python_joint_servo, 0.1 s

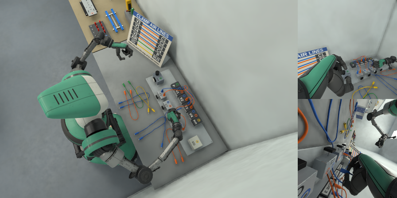R joints 50 55 -51 88 134 -47 -154, 591 -155 94, 78 48 -39, -52 86 1, 1, tips 18 35 106, 18 56 108, 7 45 62, -10 43 55, -23 42 50. L joints 10 52 36 130 96 -80 35, 404 255 324, 8 -70 -71, -97 9 -21, 13, tips 17 -27 107, 18 -66 108, 6 -43 75, -10 -40 66, -22 -39 60. Torso joints 230. Base. Camera 217 -459 1425, 16 33 -93, 90 -43 0
right.servo_j([0.876, 0.956, -0.897, 1.529, 2.338, -0.821, -2.684])
right.gripper.move(0.001)
right.move_thumb(0.018, 0.035, 0.106)
right.move_index(0.018, 0.056, 0.108)
right.move_middle(0.007, 0.045, 0.062)
right.move_ring(-0.010, 0.043, 0.055)
right.move_little(-0.023, 0.042, 0.050)
left.servo_j([0.176, 0.899, 0.633, 2.272, 1.676, -1.388, 0.604])
left.gripper.move(0.013)
left.move_thumb(0.017, -0.027, 0.107)
left.move_index(0.018, -0.066, 0.108)
left.move_middle(0.006, -0.043, 0.075)
left.move_ring(-0.010, -0.040, 0.066)
left.move_little(-0.022, -0.039, 0.060)
torso.move(0.230)
base.move(0.000, 0.000, 0.000)

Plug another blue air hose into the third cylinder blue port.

right.servo_j([0.877, 0.957, -0.898, 1.531, 2.336, -0.819, -2.682])
right.gripper.move(0.000)
right.move_thumb(0.019, 0.044, 0.102)
right.move_index(0.020, 0.046, 0.102)
right.move_ring(-0.010, 0.043, 0.056)
right.move_little(-0.022, 0.042, 0.050)
left.move_thumb(0.017, -0.028, 0.107)
left.move_index(0.018, -0.067, 0.108)
left.move_middle(0.005, -0.043, 0.074)
left.move_ring(-0.010, -0.039, 0.066)
left.move_little(-0.021, -0.039, 0.059)
